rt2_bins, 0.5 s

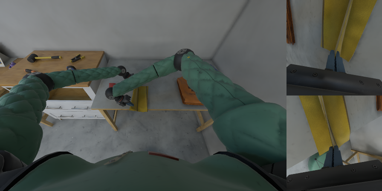R 558 98 859, 3 -60 -80, -8 -79 60, 2. L 796 67 857, -1 -60 -80, 9 79 -60, 2. Base. Head 0 53. Camera 141 5 1553, 60 0 -80, 0 -100 0

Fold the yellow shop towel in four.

0 128 135 111 112 129 128 255 129 134 111 112 131 129 255 128 128 128 128 128
